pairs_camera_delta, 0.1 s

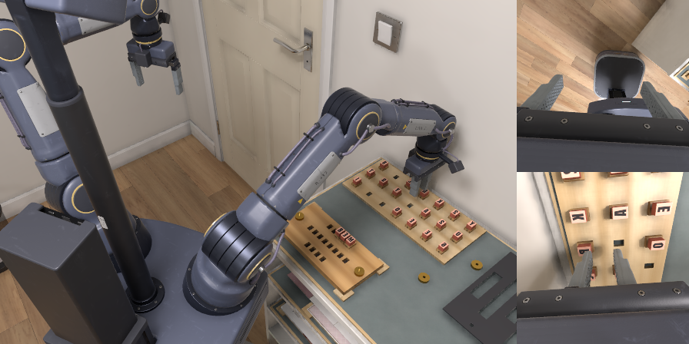R 434 45 1264, 5 73 68, -81 43 -40, 29. L -258 -227 1214, 5 73 68, 91 25 -33, 110. Base. Camera 984, -5 -73 -68

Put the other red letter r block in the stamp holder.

R: position x=+24 y=-8 z=+10 rotation rx=+0.3 ry=+0.2 rz=-0.3 | L: position x=+0 y=+0 z=+0 | base forward=+0 left=+0 turn_left=+0.0
